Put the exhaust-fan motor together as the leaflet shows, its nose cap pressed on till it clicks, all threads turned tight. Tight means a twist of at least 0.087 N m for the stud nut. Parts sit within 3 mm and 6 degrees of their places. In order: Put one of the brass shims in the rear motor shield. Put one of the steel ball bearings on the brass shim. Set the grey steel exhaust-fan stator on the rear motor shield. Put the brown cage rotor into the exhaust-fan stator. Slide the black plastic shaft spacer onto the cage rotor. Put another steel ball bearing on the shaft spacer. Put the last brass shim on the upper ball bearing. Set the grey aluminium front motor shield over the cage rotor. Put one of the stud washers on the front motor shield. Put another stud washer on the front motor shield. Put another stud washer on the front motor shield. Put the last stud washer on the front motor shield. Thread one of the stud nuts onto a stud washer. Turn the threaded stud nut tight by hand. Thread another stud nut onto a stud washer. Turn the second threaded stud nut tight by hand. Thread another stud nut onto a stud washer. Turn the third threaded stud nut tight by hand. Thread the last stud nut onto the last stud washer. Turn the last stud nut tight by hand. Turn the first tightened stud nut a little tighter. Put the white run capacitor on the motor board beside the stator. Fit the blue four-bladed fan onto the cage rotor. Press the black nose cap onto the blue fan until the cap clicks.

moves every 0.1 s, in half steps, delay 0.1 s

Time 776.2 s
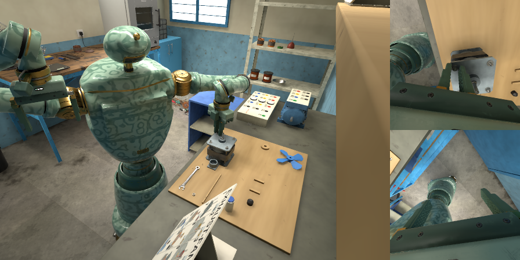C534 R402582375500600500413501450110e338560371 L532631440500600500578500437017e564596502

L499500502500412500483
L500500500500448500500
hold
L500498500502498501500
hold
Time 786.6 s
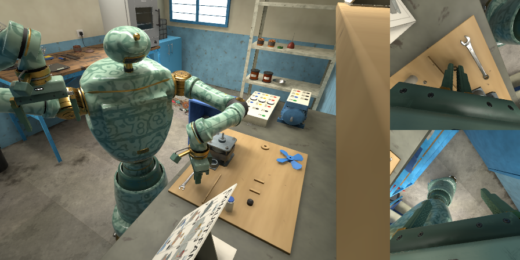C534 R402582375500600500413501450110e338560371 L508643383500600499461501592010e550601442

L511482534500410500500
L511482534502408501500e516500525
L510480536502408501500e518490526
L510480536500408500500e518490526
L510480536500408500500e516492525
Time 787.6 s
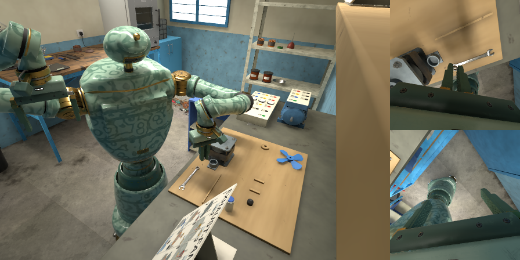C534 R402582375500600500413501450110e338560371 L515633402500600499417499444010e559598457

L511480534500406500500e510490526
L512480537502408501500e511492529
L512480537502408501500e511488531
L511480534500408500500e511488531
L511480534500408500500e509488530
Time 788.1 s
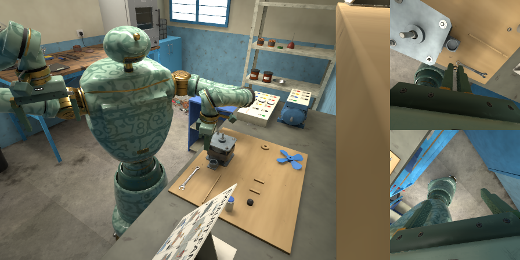C534 R403582374500600500413501450110e338560371 L518628412500600499491499400010e562595465

L511482534502408501500e508494529
L510482536502410501500e506494528
L510486536502410501500e507496531
L511496531500416500500e505496532
L509504527500428500500
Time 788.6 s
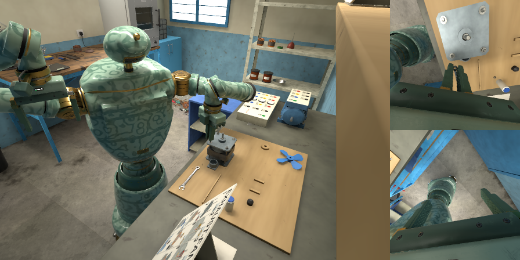C534 R402582375500600500413501450110e338560371 L521623421500600499570499429010e564594474

L504504518502458501500
hold
hold
hold
L500500500
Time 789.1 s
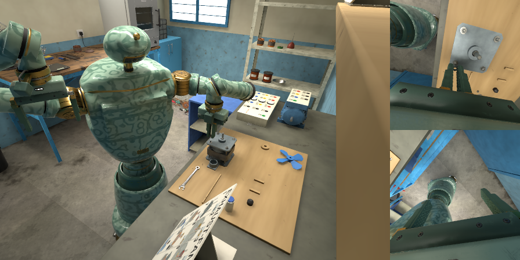C534 R402582374500600500413501450110e338560371 L522624424500600500586500449010e565595476

L500504500
L500510500
L500510500
L500510500
L500510500
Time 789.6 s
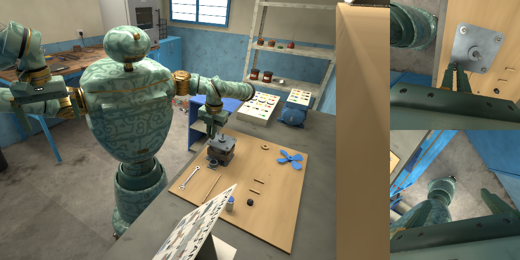C534 R402582375500600500413501450110e338560371 L522626424500600500586500449010e565597477

L500510500
L500510500
L499510502
L499510502
L499510502
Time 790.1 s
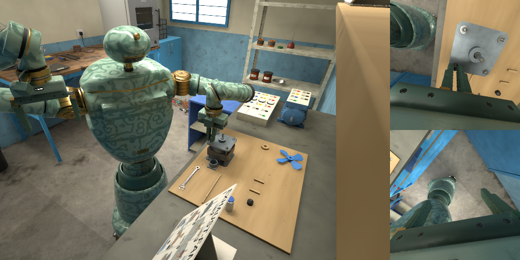C534 R402582375500600500413501450110e338560371 L522630424500600500586500449010e564598477

hold
hold
L500500500500548500500
L500500500500598500500
L500500500500614500500
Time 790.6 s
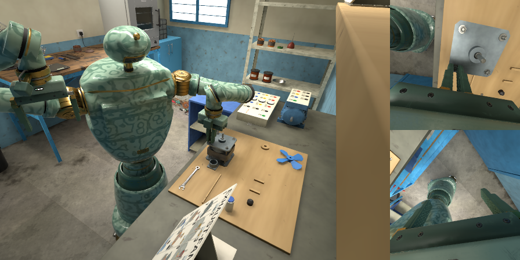C534 R402582375500600500413501450110e338560371 L522630424500600500570500429010e565597478

L500500500498616499500
L500500500498618499500
L500500500500616500500
L501500498500616500500
L501500498498616499500
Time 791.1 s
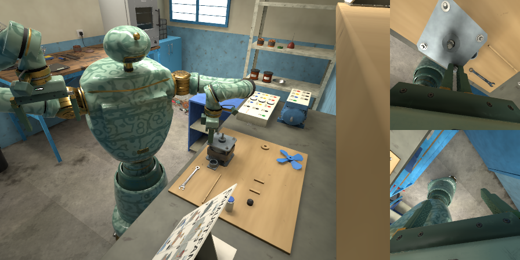C534 R402582375500600500413500450110e338560371 L522630424499600500457500410010e565591480

L501500498498616499500
L501500498498616499500
L501500498498616499500
L500500497500616500500
L500500497500616500500
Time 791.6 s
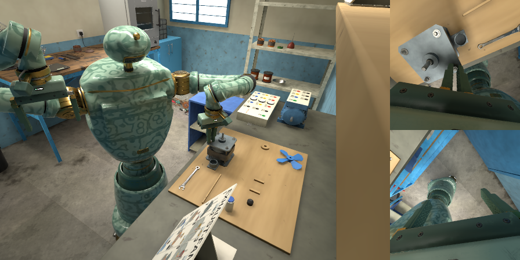C534 R402582375500600500413500450110e338560371 L522631424500600500401500487010e565586481

L500500497498618499500
L500500497497618500500
L500500497500616500500
L500500497500616500500
L500500497500616500500
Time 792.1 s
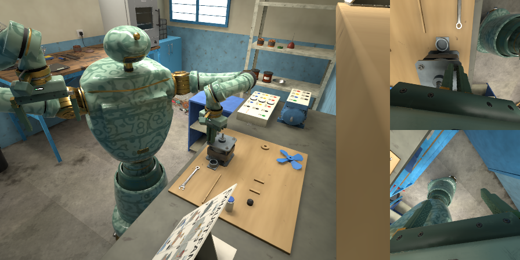C534 R402582375500600500413500450110e338560371 L522631424500600500455500589010e565582481

L498502499500616500500
L498502499500614500500
L498502499499614502500
L498502499500616500500
L498502499500606500500
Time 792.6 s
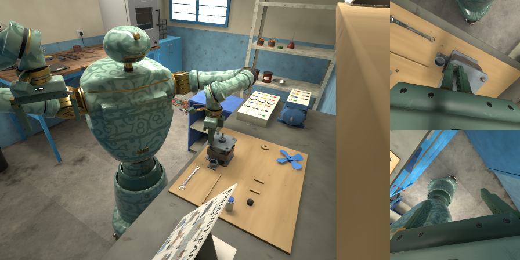C534 R402582375500600500413500450110e338560371 L522631424500600500550500587010e564579482

L498502499500590500508
L500500500500552500500
L499500502
hold
L499500502500500500500
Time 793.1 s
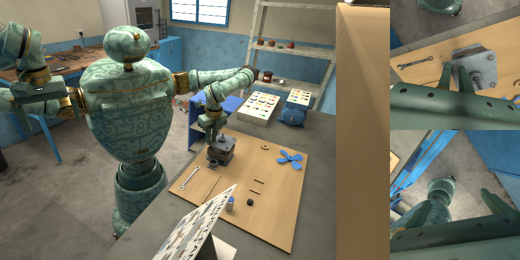C534 R402582375500600500413501450110e338560371 L522631424500600500587500549018e564578482

L500498500
hold
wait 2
L499498502500450500500
L499498502500400500500
L500498500500384500500e501506498
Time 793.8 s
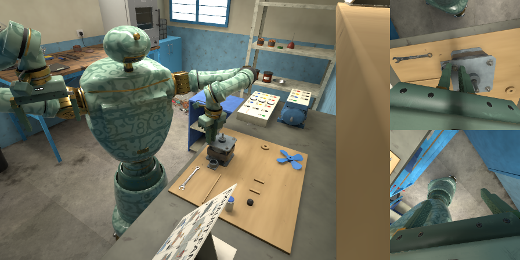C534 R402582375500600500413501450110e338560371 L522631424500600500563500577018e564579482

L500498500500384500500
L500498500500384500500
L500500500500384500500
L499500502498384499500
L499500502498384499500
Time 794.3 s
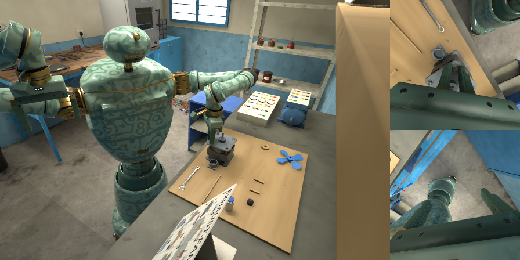C534 R403582375500600500413501450110e338560371 L522630424500600500458500591018e565582481

L499500502499384502500
L500500500499384502500
L500500500500384500500
L500498500500384500500
L499498502500384500500e500508497
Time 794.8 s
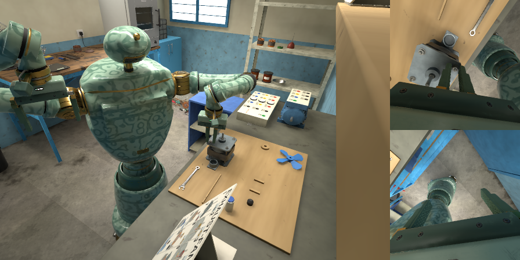C534 R402582375500600500413501450110e338560371 L522630423500600500400500503018e565587481

L499500502500384500500
L499500502500384500500
L500500500500384500500
L500500500500384500500
L499500502500384500500
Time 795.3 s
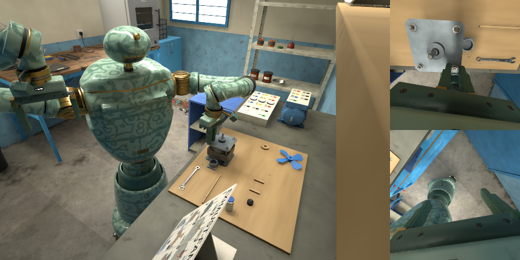C534 R402582375500600500413501450110e338560371 L522631424500600499453499412018e565591480

L499498502500384500500
L500498500500384500500
L500500500500384500500
L500500500500386500500
L499500502500396500500
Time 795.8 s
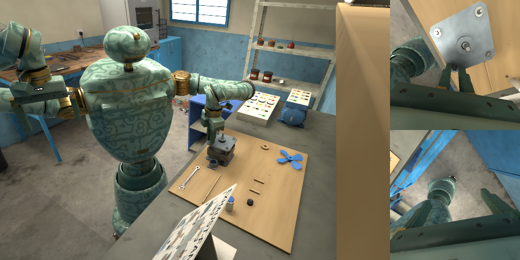C534 R402582375500600500413501450110e338560371 L522630424500600499566499425018e565596478

L499500502500412500490
L499500502502450501500
L500498500502484501500
L500498500500498500500
hold
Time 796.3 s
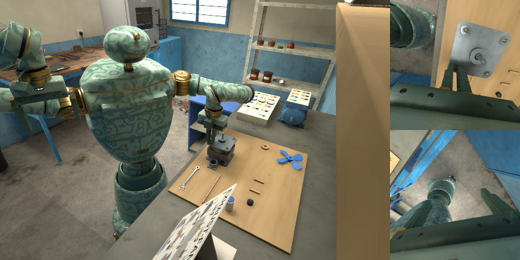C534 R402582375500600500413501450110e338560371 L522630424500600500586500449010e564599477

L500498500500500500497
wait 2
L500500500498550499500
L500500500498600499500
L500500500500616500500
L500500500500616500500
